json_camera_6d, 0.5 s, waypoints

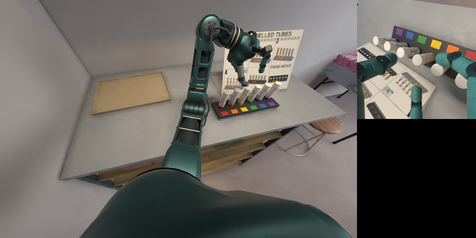R 281 -175 474, 58 51 63, -81 32 49, 65, tips 0 -41 153, 35 20 153, -35 20 153. Base. Head -18 53. Camera 484, 0 -59 -80
{"arm": {"position": [0.281, -0.175, 0.474], "rotation": [-0.053, 0.799, -0.599, -0.811, 0.315, 0.492], "gripper": 0.065, "thumb": [0.000, -0.041, 0.153], "index": [0.035, 0.020, 0.153], "middle": [-0.035, 0.020, 0.153]}, "base": [0.000, 0.000, 0.000], "head": [-0.321, 0.934]}

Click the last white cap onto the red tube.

{"arm": {"position": [0.298, -0.181, 0.468], "rotation": [0.005, 0.800, -0.600, -0.827, 0.341, 0.448], "gripper": 0.064, "thumb": [0.000, -0.040, 0.153], "index": [0.036, 0.020, 0.153], "middle": [-0.035, 0.021, 0.153]}, "base": [0.000, 0.000, 0.000], "head": [-0.320, 0.934]}
